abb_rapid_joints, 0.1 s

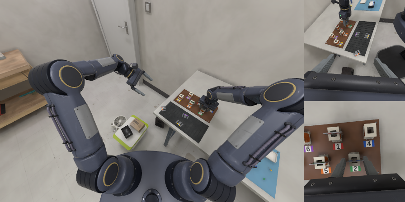R joints 17 33 3 99 -47 36 57, 507 -363 46, 20 -16 -97, -62 -78 0, 47. L joints -7 34 -6 80 32 73 54, 519 69 232, -8 -73 -67, -91 33 -25, 110. Torso joints 481. Camera 49 5 688, 61 4 -79, 7 -100 0
T_ROB_R: MoveAbsJ [17.1,33.0,2.7,99.5,-46.7,36.5,56.8], vmax, fine, tool0;
T_ROB_R: g_MoveTo 47.3;
T_ROB_L: MoveAbsJ [-6.7,34.1,-6.2,80.0,32.5,73.4,54.4], vmax, fine, tool0;
T_ROB_L: g_MoveTo 110.0;
Set_torso [481.0];

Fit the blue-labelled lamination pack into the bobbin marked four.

T_ROB_R: MoveAbsJ [17.3,30.8,3.9,98.8,-44.7,39.2,54.6], vmax, fine, tool0;
T_ROB_R: g_MoveTo 37.3;
